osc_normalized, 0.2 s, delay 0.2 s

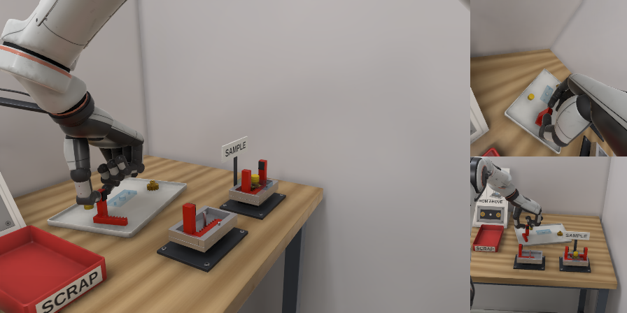R 766 -36 44, -1 0 -100, 50 -86 -1, 7, tips 25 47 155, 25 87 157, 9 62 105, -14 57 94, -31 56 84. Camera 203 238 299, 62 -73 -28, -76 -65 0

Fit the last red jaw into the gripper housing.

[0.000, 0.000, 0.000, 0.000, 0.000, 0.000, 0.99, 0.002, 0.005, -0.003, 0.003, -0.010, 0.001, 0.000, 0.000, 0.000, 0.000, 0.000, 0.000, 0.000, 0.000, 0.000]
